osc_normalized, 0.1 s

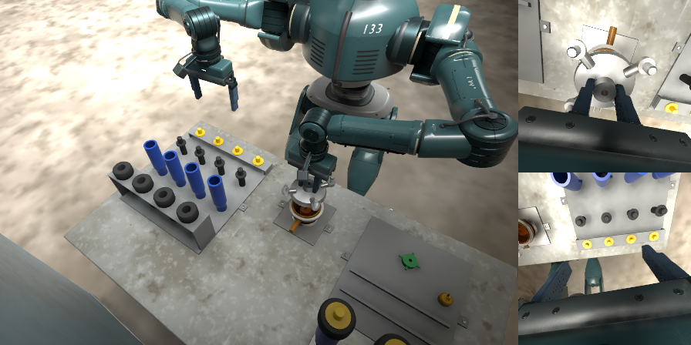R 337 -272 1027, -1 -1 -100, 0 -100 1, 110. L 388 37 882, 1 1 -100, -11 -99 -1, 32. Base. Camera 868 186 1537, -54 -34 -77, -48 88 -5

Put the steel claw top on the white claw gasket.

[0.000, 0.000, 0.000, 0.000, 0.000, 0.000, -1.00, 0.002, -0.001, -0.053, 0.000, 0.000, 0.000, 0.58, 0.000, 0.000, 0.000]
